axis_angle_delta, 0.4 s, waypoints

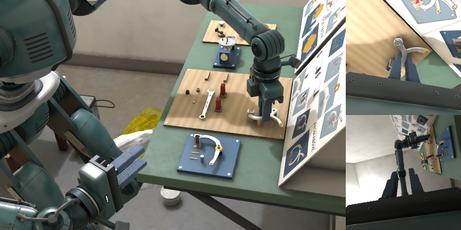R 487 -231 993, 22 97 1, 0 1 -100, 25. L 606 177 821, 1 -1 -100, 65 -76 1, 10. Base. Camera 892 -768 1641, -39 66 -64, 89 45 -8

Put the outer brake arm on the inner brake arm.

right position: 0.0 0.0 0.0; rotation: -0.03 -0.99 -0.13 0.2
left position: 0.0 0.0 1.6; rotation: 0.14 -0.58 -0.80 0.1; gripper: 0.0
base: 0.0 0.0 0.0
